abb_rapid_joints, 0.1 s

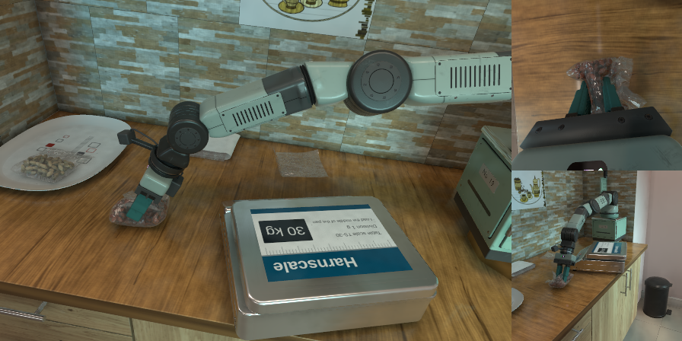R joints 88 92 26 24 -34 38 -170, 94 -806 856, 6 -48 -88, -99 -12 0, 25. Camera 641 -520 1344, -84 -8 -54, -15 99 9
MoveAbsJ [88.3,92.2,26.5,24.3,-34.1,37.6,-170.2], vmax, fine, tool0;
g_MoveTo 25.0;

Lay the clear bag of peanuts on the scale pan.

MoveAbsJ [90.1,84.9,24.8,35.3,-34.8,34.8,-166.7], vmax, fine, tool0;
g_MoveTo 15.0;
